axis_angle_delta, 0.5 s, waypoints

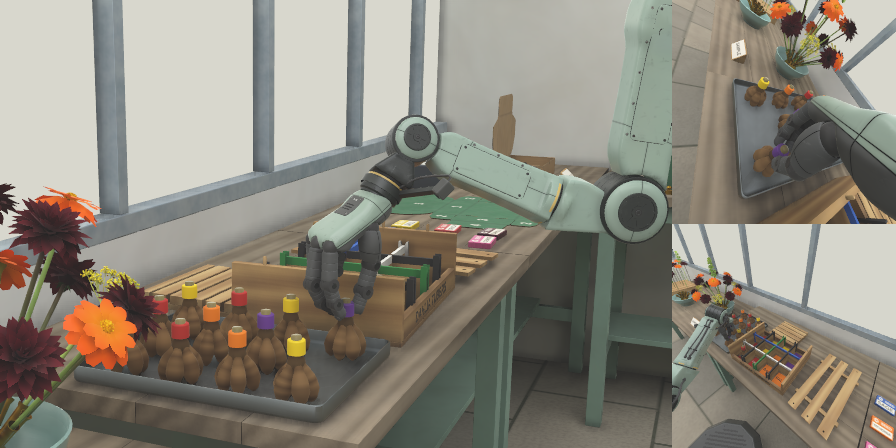R 548 10 88, 0 1 -100, 93 36 0, 16, tips 19 36 149, 31 72 150, 8 71 150, -13 48 79. Base. Camera 776 1284 467, -16 -97 -20, -99 16 1

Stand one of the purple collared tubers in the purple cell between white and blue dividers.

position: -0.1 -0.6 8.1; rotation: -0.44 0.28 -0.85 0.6; gripper: 0.1; thumb: 0.2 1.3 -0.3; index: -0.1 -0.7 -0.2; middle: -0.1 -0.5 -0.3; ring: 0.0 0.1 -0.7
base: 0.0 0.0 0.0
